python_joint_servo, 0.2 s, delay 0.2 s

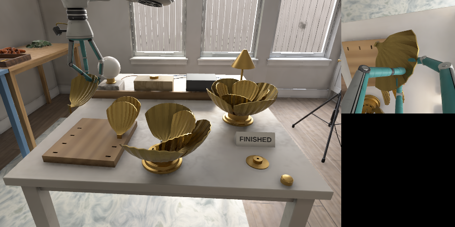R joints 76 21 -78 62 -103 91 -98, 616 -59 176, -3 1 -100, 74 -67 -3, 35, tips 0 12 188, 25 17 200, -24 17 200. Torso joints 461. Base. Camera -160 -340 418, 90 -1 -43, -2 -100 -1
arm.servo_j([1.335, 0.362, -1.367, 1.075, -1.798, 1.593, -1.710])
arm.gripper.move(0.035)
arm.move_thumb(0.000, 0.012, 0.188)
arm.move_index(0.025, 0.017, 0.200)
arm.move_middle(-0.024, 0.017, 0.200)
torso.move(0.461)
base.move(0.000, 0.000, 0.000)

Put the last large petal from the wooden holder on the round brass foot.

arm.servo_j([1.334, 0.510, -1.304, 1.332, -1.788, 1.687, -0.672])
arm.gripper.move(0.021)
arm.move_thumb(0.000, 0.029, 0.179)
arm.move_index(0.016, -0.002, 0.196)
arm.move_middle(-0.018, 0.000, 0.195)
